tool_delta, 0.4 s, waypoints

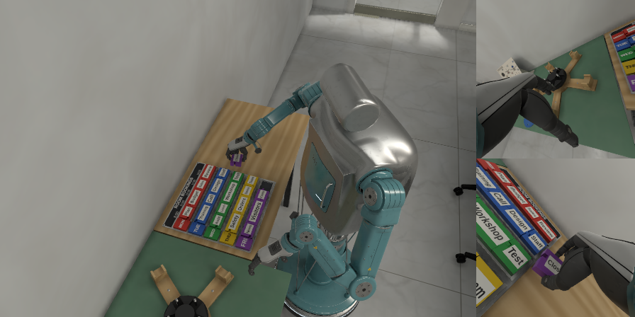R -29 1383 1226, 0 100 0, -99 0 15, 28, tips 15 17 124, 14 76 125, 6 44 65. L 81 1223 615, 0 100 0, 96 0 29, 96, tips 15 12 123, 21 -106 124, 4 -106 125. Base. Camera 1450, -1 75 66, 100 2 0

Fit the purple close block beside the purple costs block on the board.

R568406503500500516485t501515498i502485498m500501498 L500501500 B500500500
